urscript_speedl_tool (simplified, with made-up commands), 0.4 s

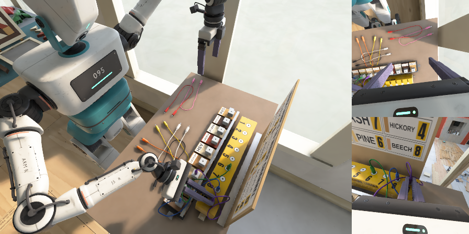R 89 692 150, 80 50 -33, -38 0 -92, 12. L 117 494 654, 0 100 0, 54 0 84, 128. Base. Camera 788, -3 80 60, 100 4 0

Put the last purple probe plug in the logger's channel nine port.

right: speedl(in_tool([0.031, -0.002, -0.019, 0.00, 0.03, 0.00]), a=5)
right: rq_move(255)
left: speedl(in_tool([0.000, 0.000, 0.000, 0.00, 0.00, 0.00]), a=5)
left: rq_move(0)
set_base([0.000, 0.000, 0.000])
